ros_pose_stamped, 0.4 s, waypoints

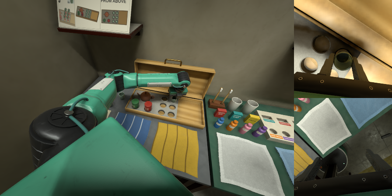R 512 -301 306, 0 0 -100, 0 -100 0, 110. L 651 292 48, 16 18 -97, 75 -66 0, 42. Base. Head 43 46. Camera 112 55 629, 51 47 -72, 68 -73 0
right_pose: {position: {x: 0.5123, y: -0.3008, z: 0.3055}, orientation: {x: -1.000, y: 0.000, z: 0.001, w: 0.000}}
right_gripper: {position: 0.1100}
left_pose: {position: {x: 0.6506, y: 0.2920, z: 0.0481}, orientation: {x: -0.905, y: -0.408, z: -0.110, w: 0.051}}
left_gripper: {position: 0.0419}
base: {forward: 0.0000, left: 0.0000, turn_left: 0.000}
head: {pan: 0.749, tilt: 0.801}

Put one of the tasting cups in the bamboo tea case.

right_pose: {position: {x: 0.5124, y: -0.3010, z: 0.3054}, orientation: {x: -1.000, y: 0.000, z: 0.001, w: 0.000}}
left_pose: {position: {x: 0.6509, y: 0.2917, z: 0.0477}, orientation: {x: -0.905, y: -0.408, z: -0.109, w: 0.050}}
left_gripper: {position: 0.0569}
